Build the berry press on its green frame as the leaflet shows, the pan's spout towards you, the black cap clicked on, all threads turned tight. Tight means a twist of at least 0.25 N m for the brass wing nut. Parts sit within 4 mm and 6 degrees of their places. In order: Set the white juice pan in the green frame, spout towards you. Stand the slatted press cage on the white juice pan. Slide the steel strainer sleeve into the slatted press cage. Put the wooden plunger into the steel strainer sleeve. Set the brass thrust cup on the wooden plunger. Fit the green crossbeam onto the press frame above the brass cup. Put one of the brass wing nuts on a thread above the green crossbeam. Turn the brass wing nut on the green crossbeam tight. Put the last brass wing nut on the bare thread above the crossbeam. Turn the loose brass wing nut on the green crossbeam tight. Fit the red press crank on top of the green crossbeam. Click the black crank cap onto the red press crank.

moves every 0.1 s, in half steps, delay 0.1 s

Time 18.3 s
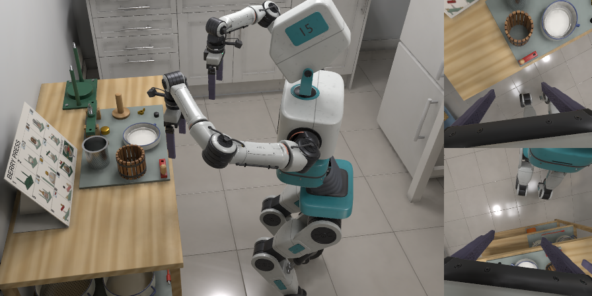C541 R499781653500600500480500402128e551726706 L465791579500600500521500598128e503742516

hold
R500496500 L500496500
R500484500e500484500 L500484500e500484500
R500468500e500466500 L500468500e500468500
R500456500e500458500 L500456500e500458500
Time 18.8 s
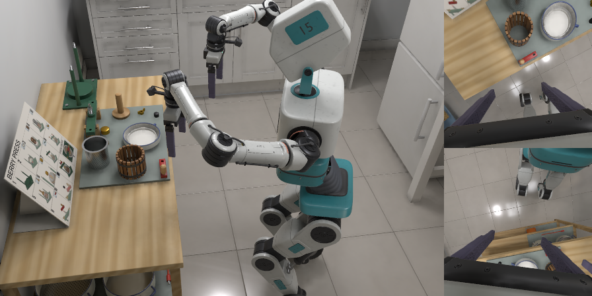C541 R499778653500600500480500402128e551724706 L465789579500600500521500598128e503741517

R500448500e500456497 L500448500e501454502
R500452500e500458497 L500452500e501456502
R500460500e500460500 L500460500e500460500
R500460500e500460500 L500460500e500460500
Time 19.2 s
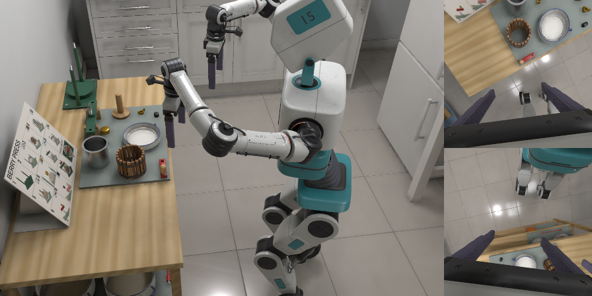C541 R499766653500600500480500402128e551713706 L465777579500600500521500598128e503729517

R500460500e500460500 L500460500e500460500
R500462500e500460500 L500462500e500462500
R500462500e500460500 L500462500e500462500
R500464500e498462501 L500464500e500462500
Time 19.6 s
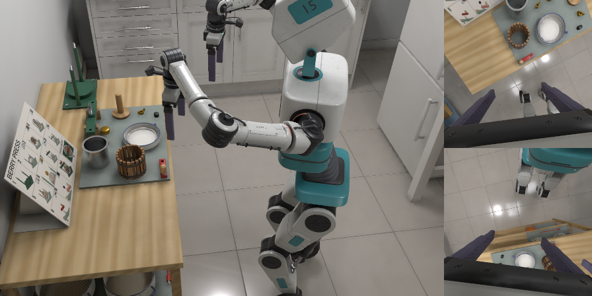C541 R499758653500600500480500402128e551704706 L465768579500600500521500598128e503721517

R500468500e500464503 L500468500e500464497
R500480500e500472503 L499482498e499472496
hold
L500500500
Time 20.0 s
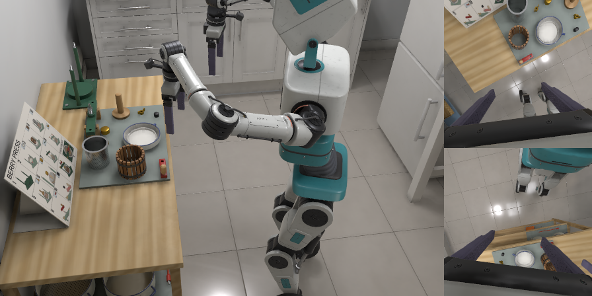C541 R499753653500600500480500402128e551698706 L465764579500600500520500598128e503715516

hold
hold
hold
B500500501
B501500505
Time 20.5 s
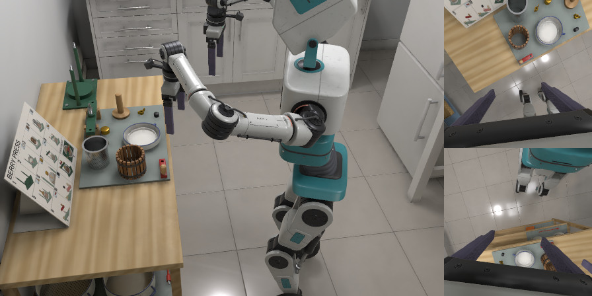C541 R499753653500600500480500402128e551698706 L465764579500600500520500598128e503715516

B503500510
B505500516
B507500522
R499500498 B508500528
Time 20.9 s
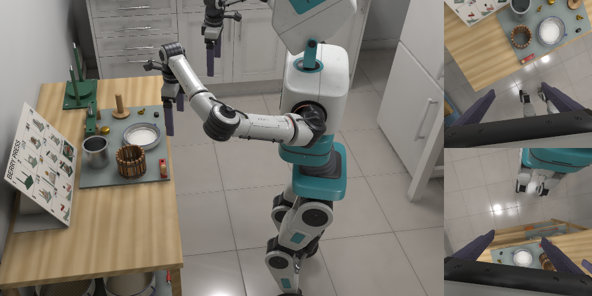C541 R496753649500600500483500401128e544698704 L465764575500600500517500599128e505715513

B510500533
L500500497 B511501538
B513501543
B514501548
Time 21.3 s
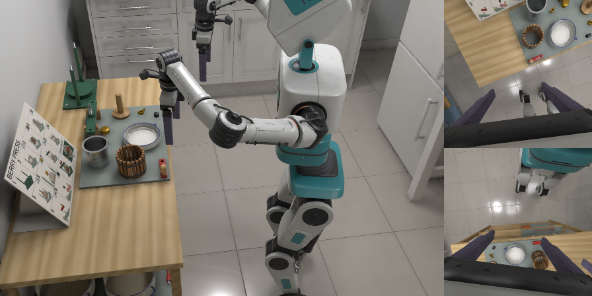C541 R488753641500600500492500400128e532698700 L464764564500600500508500600128e509715506

B516500553
B517501557
R499500498 B518501561
B519501565
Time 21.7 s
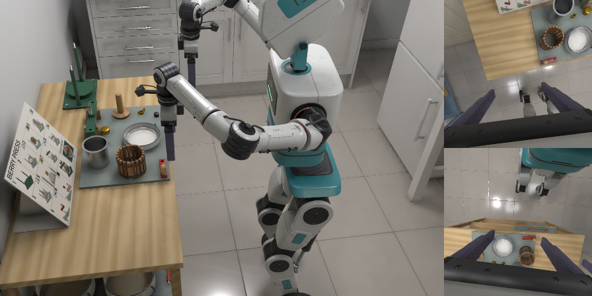C541 R476753624500600500508500400128e510698690 L464764544500600500492500600128e518715494

B520501569
L502500499 B521502572
B522502575
B523501577
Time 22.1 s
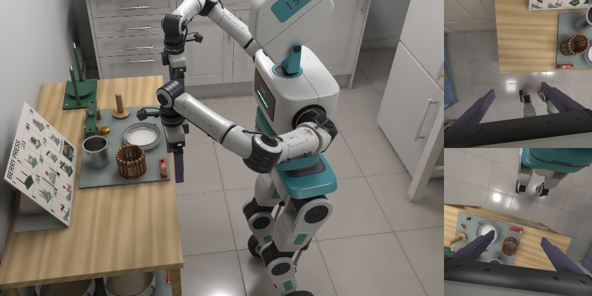C541 R464753599500600500529500404128e484698671 L470764519500600500471500596128e532715481

B524501579
R500500500 B524502581
B524502583
B524502584
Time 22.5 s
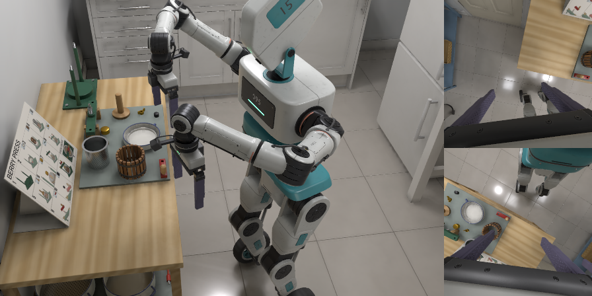C541 R457753569500600500551500414128e460698643 L482764492500600500449500586128e552715470

B525502585
B525502585
B525502585
B525502584
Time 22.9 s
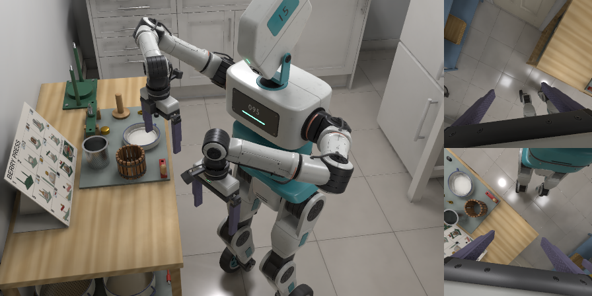C541 R459753535500600500571500430128e442698607 L503764467500600500429500570128e576715464

B525502584
B524502582
B524502581
B523502579
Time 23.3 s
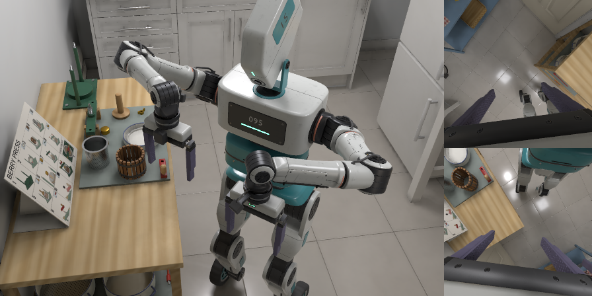C541 R471753500500600500588500453128e434698559 L532764447500600500412500547128e606715466

B522501576
B521501573
B521501570
B520501567
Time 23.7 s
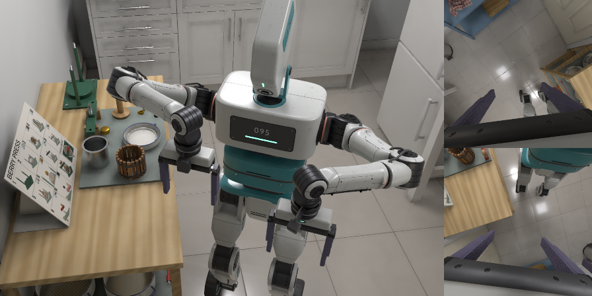C541 R485753477500600500596500472128e436698533 L556764438500600500404500528128e621715470

R500500500 B519501563
B517501559
B516501555
B515501550
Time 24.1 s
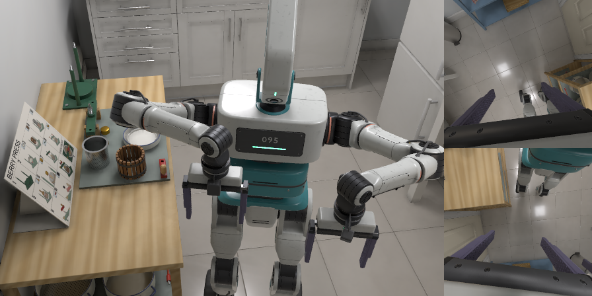C541 R502753459500600500600500491128e443698504 L579764434500600500400500509128e637715479

L499500498 B514501545
B512500540
R498500501 B510500536
B508500530
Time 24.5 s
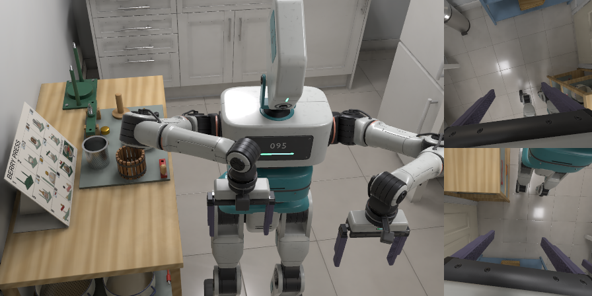C541 R518753447500600500600500507128e454698480 L598764434500600500400500493128e649715488

L498500501 B507500524
B506500519
B504500514
R497500500 B502500507
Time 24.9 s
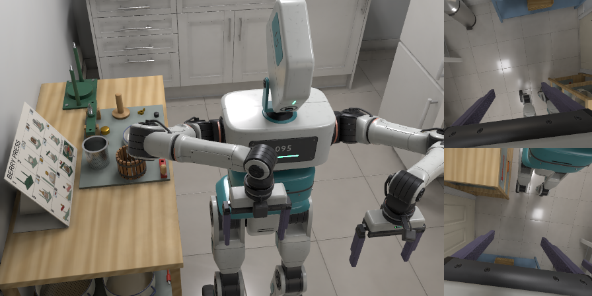C541 R526753443500600500599500513128e458698474 L606764435500600500401500487128e653715491

L498498501
R498500501
hold
hold
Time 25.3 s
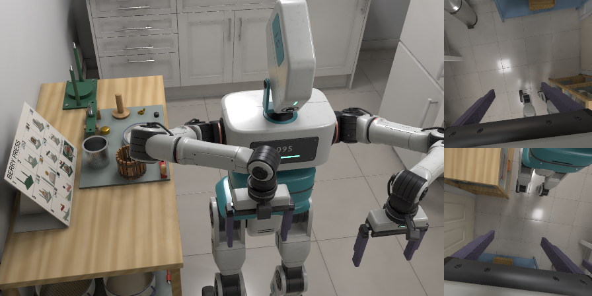C541 R527753442500600500599500515128e459698472 L607764436500600500401500486128e653715492

hold
B498500500
B493500500
B486500500
B480500500
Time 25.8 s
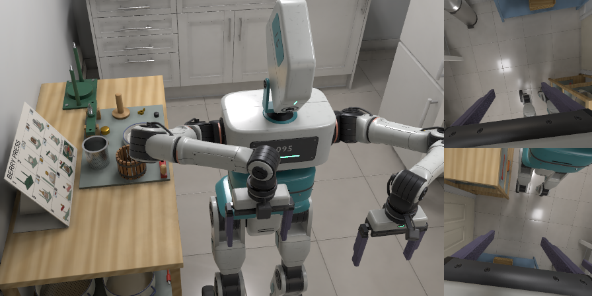C541 R526753443500600500599500514128e459698473 L607764437500600500401500486128e653715493

B474500500
B469500500
B463500500
B458500501
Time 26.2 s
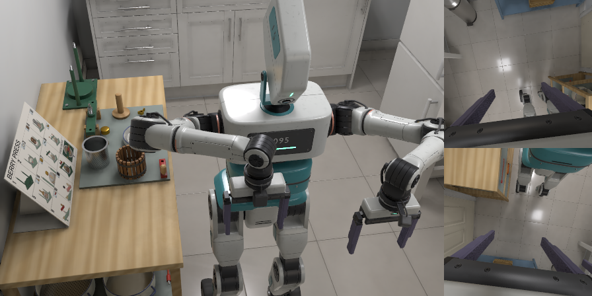C541 R525753454500600500599500514128e457698484 L606764447500600500401500486128e652715504

B453500501
B449500500
B445500500
B441500500
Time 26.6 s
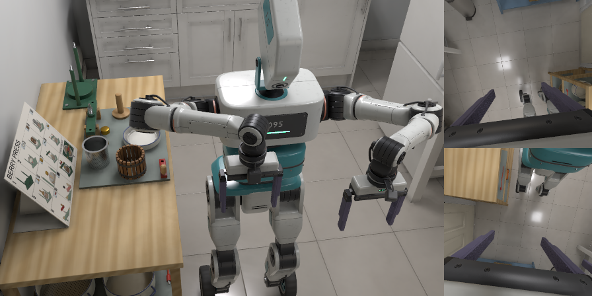C541 R522753474500600500599500515128e454698504 L603764468500600500401500486128e649715524

B437500501
B434500501
B432500500
B430500500
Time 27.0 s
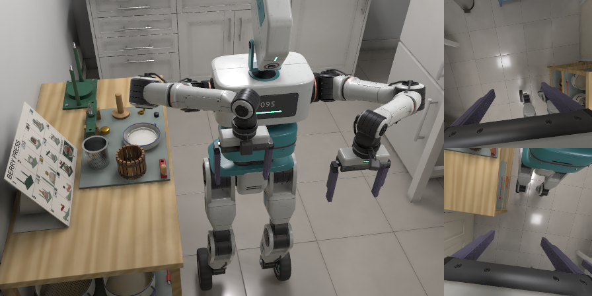C541 R518753501500600500599500515128e450698531 L599764495500600500401500485128e645715552

B429500500
B428500501
B427500501
B427500501
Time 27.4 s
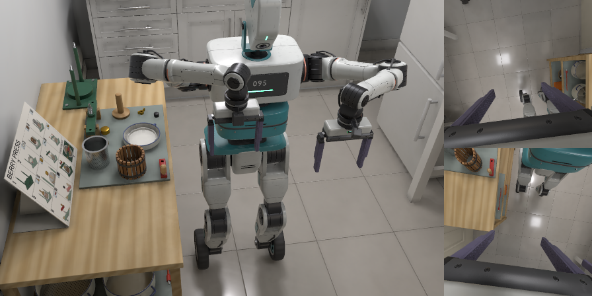C541 R514753532500600500599500515128e446698562 L594764526500600500401500485128e640715582

B428500500
B430500500
B431500500
B433500501
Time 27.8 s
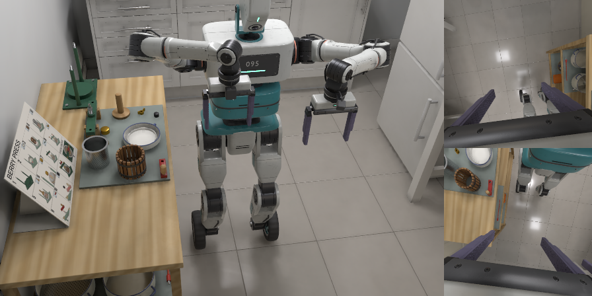C541 R509753564500600500599500515128e441698593 L590764557500600500401500485128e636715614

B436500501
B439500500
B442500500
B446500500
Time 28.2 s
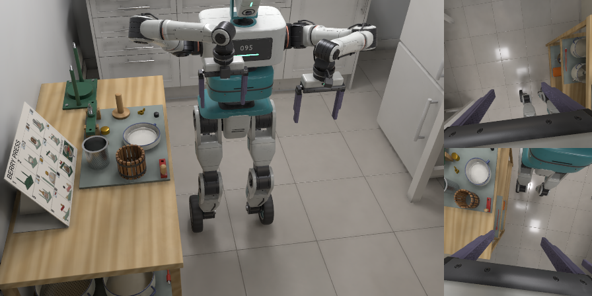C541 R504753595500600500599500515128e436698627 L585764589500600500401500485128e630715649

B451500500
B456500500
B461500501
B466500501
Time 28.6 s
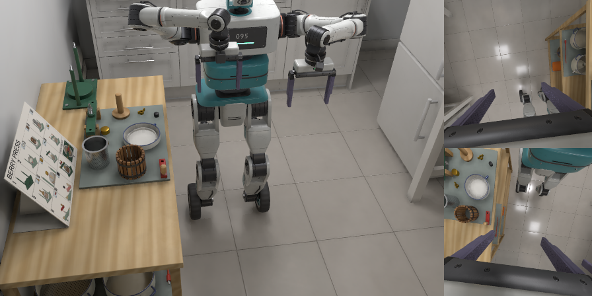C541 R501753616500600500599500515128e433698647 L582764610500600500401500485128e628715668

B471500500
B477500500
B483500500
B489500500
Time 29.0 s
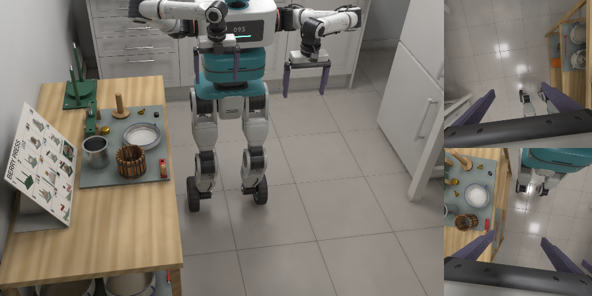C541 R500753627500600500599500515128e432698656 L580764621500600500401500485128e626715677

hold
hold
hold
hold
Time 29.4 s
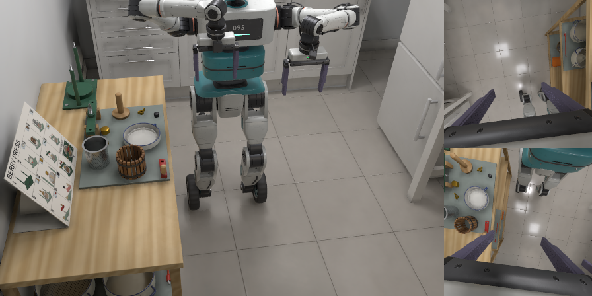C541 R499753629500600500599500515128e431698658 L580764623500600500401500485128e626715680

hold
hold
hold
hold
hold
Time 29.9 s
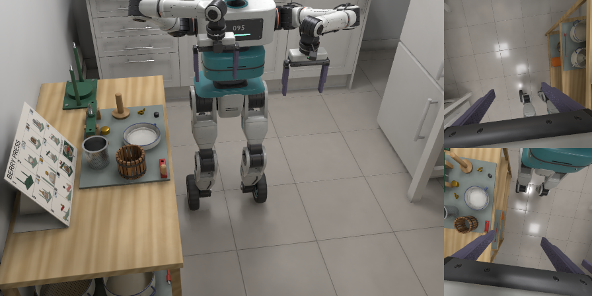C541 R499753629500600500599500515128e431698658 L580764623500600500401500485128e626715680

R500502500502502499500
R502508499503502495500
R503512500505504493500
R501514502508506491500e484526490
R503518500508508488500e479536486
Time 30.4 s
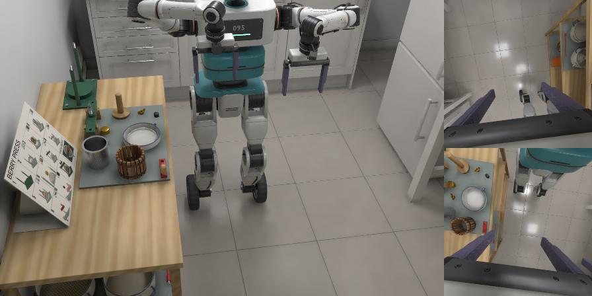C541 R500755629503600502599497513128e430700658 L580764623500600500401500485128e626715680

R502522499512510486500e477538488
R502524499513514484500e474542490
R502526499515516483500e470548491
R499528498516518482500e465556492
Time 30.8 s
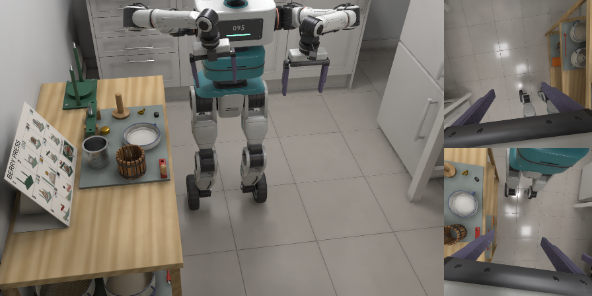C541 R500759629514599510599486505128e425708655 L580764623500600500401500485128e626715680

R496530495518522481500e462558497
R493532495519524479500e458562502
R488534494519526479500e457566507
R482536494522530480500e454568513
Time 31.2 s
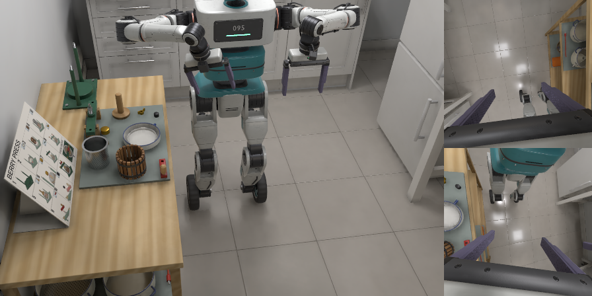C541 R499766628530593519595472486128e417721654 L580764623500600500401500485128e626715680

R475538492523534481500e453566522
R470540488523538481500e451564532
R463542489523540484500e452564536
R454544491524542486500e451558544
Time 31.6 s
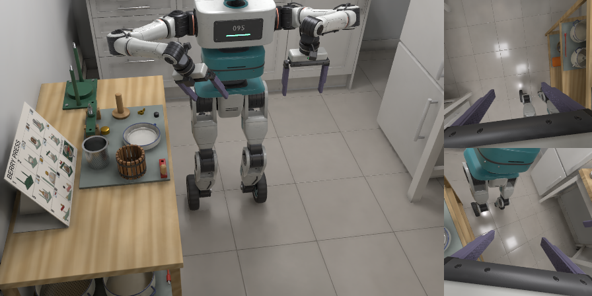C541 R494774626549584524583463458128e407735659 L580764623500600500401500485128e626715680

R446546490524544488500e453550556
R437548489525546493500e455546559
R430548492525546496500e456532566
R422550496523548497500e458518569
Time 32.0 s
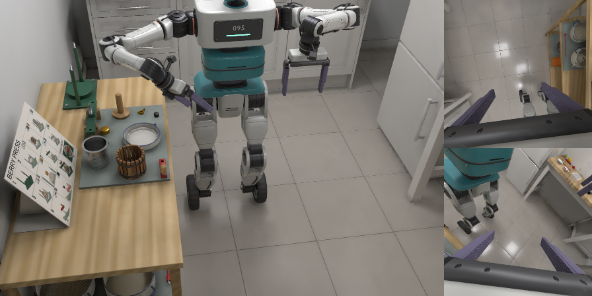C541 R483784624564574520560468427128e396747670 L580764623500600500401500485128e626715680

R416548498522548503500e460512575
R409546501522548505500e466502573
R405544507520546509500e469484573
R403538511520544512500e474468570
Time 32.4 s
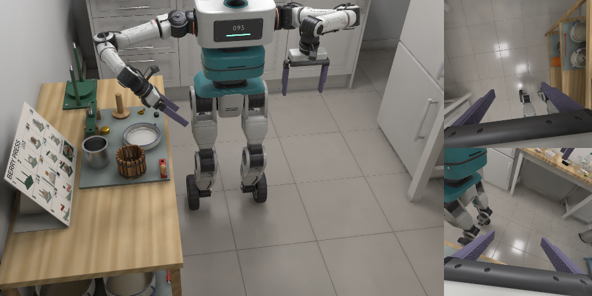C541 R464795623569572508529483406128e387750687 L580764623500600500401500485128e626715680

R403532513518544516500
R403528516518542519500
R405522519516538520500e492446547 Le499500498
R411514517515534522500e499432537
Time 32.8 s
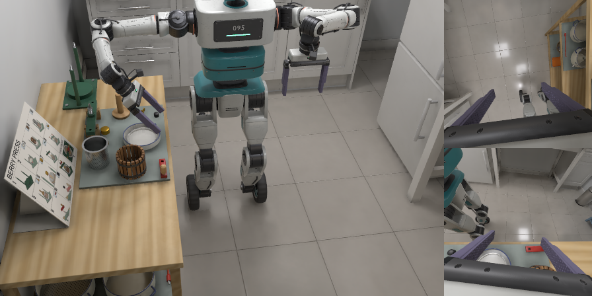C541 R443802626561579496496498400128e383742701 L580764623500600500401500485128e626715680

R410510518513532526500e504424530
R418502517511528527500e509424521
R433496512510524525500e513430510
R443496509510520525500e518430501
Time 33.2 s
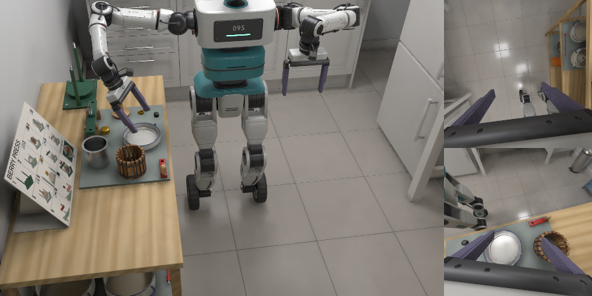C541 R424804629545589491473504404128e383727708 L580764623500600500401500485128e626715680

R454494506509518524500e522434493
R464492503509514524500e524440486
R472492500507510522500e528444478
R479494496506508521500e528448475
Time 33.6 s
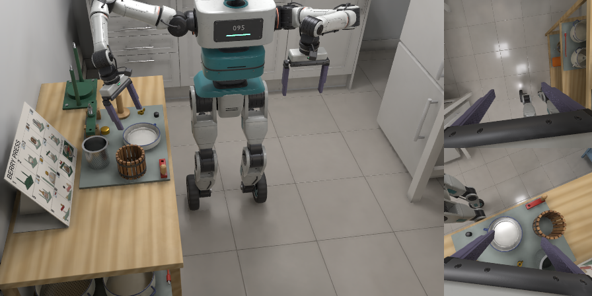C541 R414802631527596493459504409128e388712706 L580764623500600500401500485128e626715680

R485494494505506519500e529454472
R492496493505502516500e530458471
R498498494504502515500e529466472
R502500493503502513500
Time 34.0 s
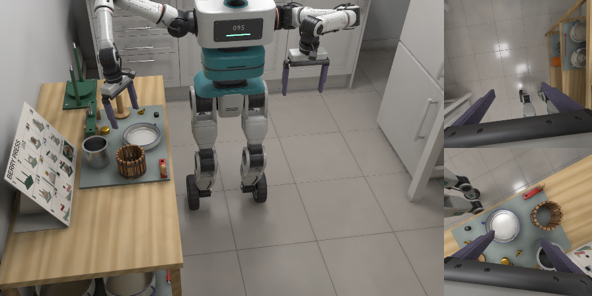C541 R411801630512599496454502411128e394702700 L580764623500600500401500485128e626715680

R505502493503500510500e524478473
R505502493503498507500e524480473
R505502493503498507500
R506504495502500506500
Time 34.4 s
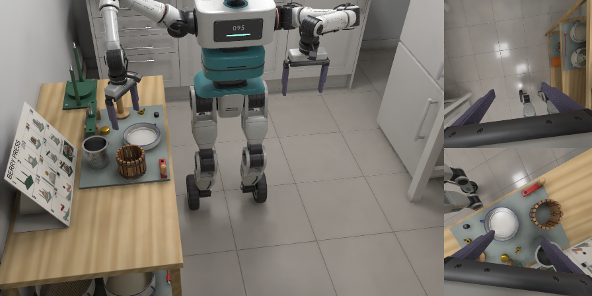C541 R412801628503600499454501411128e401696693 L580764623500600500401500485128e626715680

R506504498501500504500
hold
R502500499
hold
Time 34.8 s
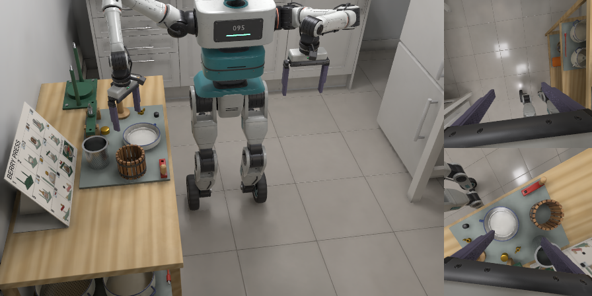C541 R413802628500600500454500411128e402695691 L580764623500600500401500485128e626715680

hold
R499508498500500500460
R499520498500500500460
R500530497500498500460
R502534499
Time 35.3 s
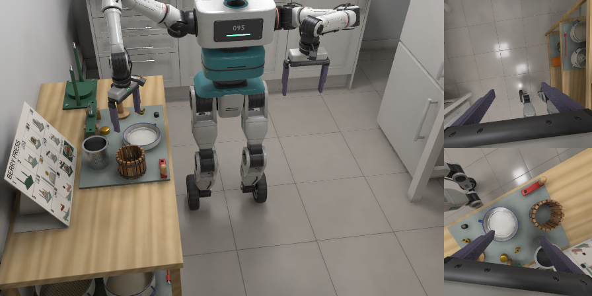C541 R412804627500600500454500411128e402696690 L580764623500600500401500485128e626715680

R502534499
R500534500498500501460
R500540500498500501460
R500548500500500500463
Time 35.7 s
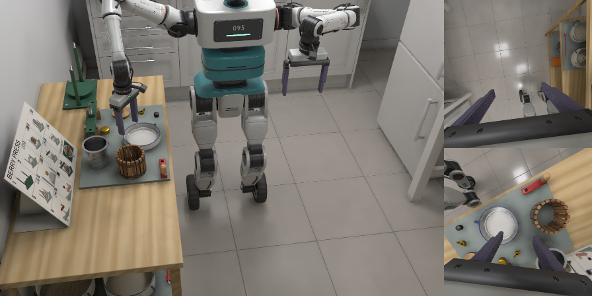C541 R413811627500600500455500411073e401699687 L580764623500600500401500485128e626715680

R499558498e502522468
R500564500
R500550500
R500532500
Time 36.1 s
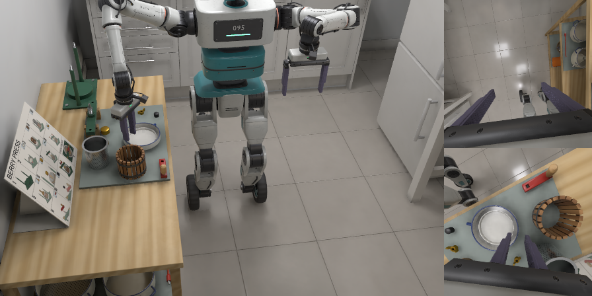C541 R413824627500600500455500411036e402704680 L580764623500600500401500485128e626715680

R500514500
hold
hold
R500508500
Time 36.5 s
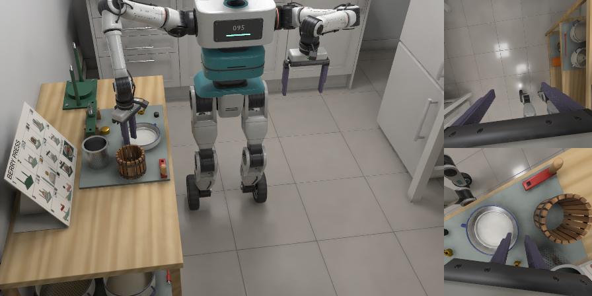C541 R413828627500600500455500411036e401706678 L580764623500600500401500485128e626715680

R500518500
R500528500
R502532499
R502528499
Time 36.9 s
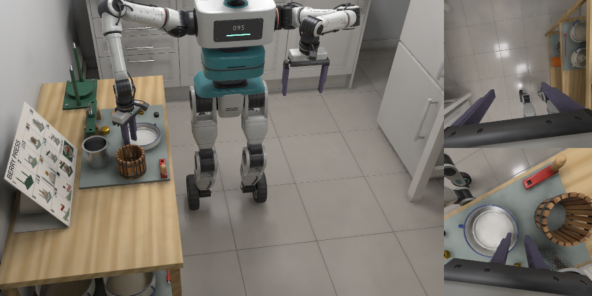C541 R413832627500600500455500411036e402708676 L580764623500600500401500485128e626715680

R501520502
R500510500
hold
hold
